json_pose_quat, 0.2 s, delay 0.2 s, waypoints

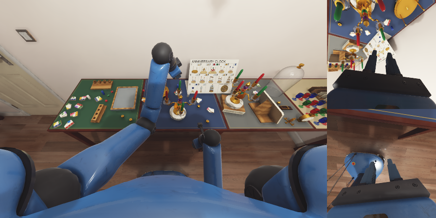R 320 -215 872, 18 0 -98, 28 -96 5, 35. L 615 -79 1180, 52 -35 -78, 81 50 31, 28. Base. Head -1 54. Camera 103 -1 1562, 58 -1 -81, -1 -100 0
{"right": {"position": [0.320, -0.215, 0.872], "rotation": [0.012, 0.985, 0.145, 0.089], "gripper": 0.035}, "left": {"position": [0.615, -0.079, 1.180], "rotation": [0.332, 0.499, 0.800, -0.013], "gripper": 0.028}, "base": [0.000, 0.000, 0.000], "head": [-0.010, 0.950]}

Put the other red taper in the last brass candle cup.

{"right": {"rotation": [0.012, 0.984, 0.151, 0.092]}, "left": {"position": [0.606, 0.011, 1.220], "rotation": [0.440, 0.413, 0.796, 0.049]}, "base": [0.000, 0.000, -0.001]}
